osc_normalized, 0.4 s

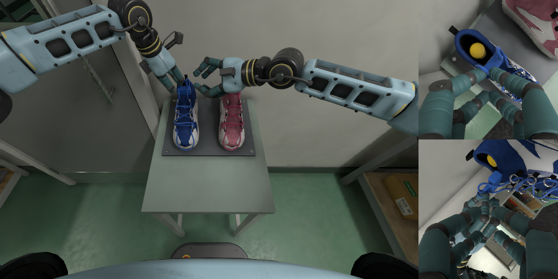R 561 21 1051, 39 81 -43, -74 0 -67, 15, tips 19 -16 131, 19 15 131, -19 16 131, -19 -15 131. L 605 114 1002, 19 -22 -96, -77 -64 -1, 1, tips 19 8 130, 19 -9 130, -19 -4 132, -19 6 132. Base. Head 0 55. Camera 143 0 1370, 56 0 -83, 0 -100 0

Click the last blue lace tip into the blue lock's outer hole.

[-0.009, -0.023, 0.004, -0.011, 0.016, -0.012, 0.47, 0.000, 0.000, 0.000, 0.000, 0.000, 0.000, 0.000, 0.000, 0.000, 0.000, 0.000, 0.000, -0.003, 0.004, 0.014, 0.000, 0.000, 0.000, 0.43, 0.000, 0.161, 0.031, 0.000, -0.187, 0.048, 0.000, -0.223, 0.061, 0.000, 0.214, 0.055, 0.000, 0.000, 0.000, 0.000, 0.000]
